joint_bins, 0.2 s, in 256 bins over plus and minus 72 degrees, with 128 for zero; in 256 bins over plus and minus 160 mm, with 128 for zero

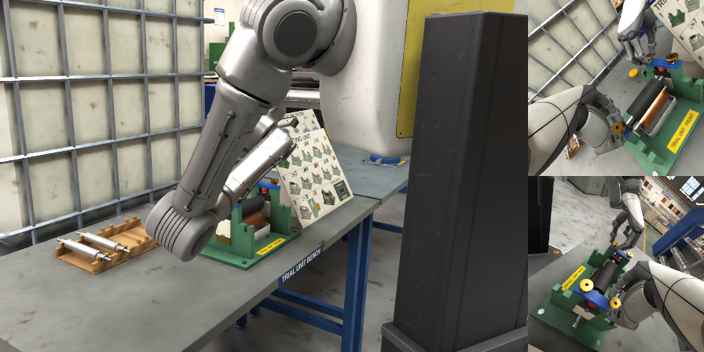R joints 63 18 -52 58 94 -82 -78, 669 -5 178, 0 -1 -100, -50 87 -1, 16, tips 16 34 133, 27 66 135, 6 67 134, -11 44 67. L joints 16 23 -47 124 -6 -99 62, 510 134 179, 0 1 -100, -99 -17 0, 17, tips 16 -33 134, 26 -66 135, 7 -66 134, -11 -44 67. Torso joints 875. Base. Camera -534 568 539, 87 -43 -26, -44 -90 2

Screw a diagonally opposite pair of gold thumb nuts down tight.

118 137 127 154 109 150 178 4 128 130 127 128 127 128 128 128 128 128 128 127 131 144 128 133 153 153 102 4 129 123 125 127 130 127 128 130 126 128 128 127 129 128 128 128
